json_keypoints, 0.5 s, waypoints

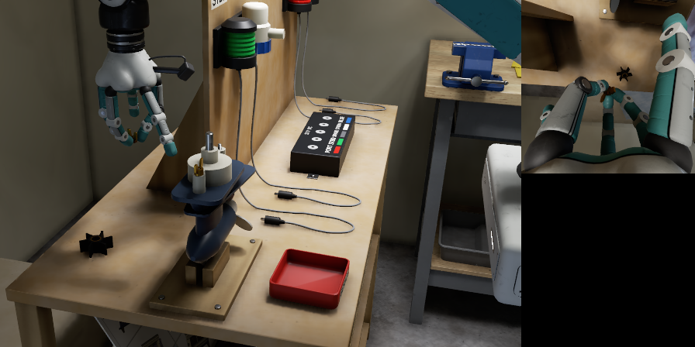R 741 -63 197, 0 0 -100, 76 65 0, 10, tips 0 -13 146, 101 -33 139, 8 10 146, -8 11 147, -101 -33 138. Base. Camera 278 882 606, 22 -88 -42, -97 -25 2
{"arm": {"points": [741.2, -62.9, 317.5, 729.3, -72.8, 197.5, 752.1, -53.0, 197.4], "thumb": [0.0, -12.6, 146.4], "index": [101.1, -33.3, 138.6], "middle": [7.8, 10.2, 146.4], "ring": [-8.0, 11.2, 147.1], "little": [-101.4, -32.5, 138.5]}, "base": [0.0, 0.0, 0.000]}

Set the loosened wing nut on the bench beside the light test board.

{"arm": {"points": [776.6, -93.7, 248.8, 771.7, -102.2, 128.8, 781.0, -84.5, 128.8], "thumb": [0.0, -8.8, 144.5], "index": [101.8, -33.6, 138.1], "middle": [6.0, 7.9, 144.7], "ring": [-7.0, 6.2, 144.1], "little": [-100.8, -32.5, 138.6]}, "base": [0.1, 0.0, 0.000]}
